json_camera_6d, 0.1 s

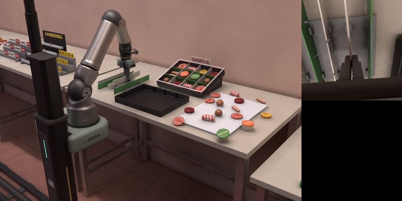R -148 -143 2145, 3 92 39, 78 22 -59, 3. Base. Camera 762, -3 -92 -39
{"arm": {"position": [-0.148, -0.143, 2.145], "rotation": [0.627, -0.323, 0.709, 0.778, 0.224, -0.587], "gripper": 0.003}, "base": [0.000, 0.000, 0.000]}

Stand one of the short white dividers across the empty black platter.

{"arm": {"position": [-0.130, -0.154, 2.113], "rotation": [0.628, -0.314, 0.711, 0.777, 0.226, -0.587], "gripper": 0.000}, "base": [0.000, 0.000, 0.000]}
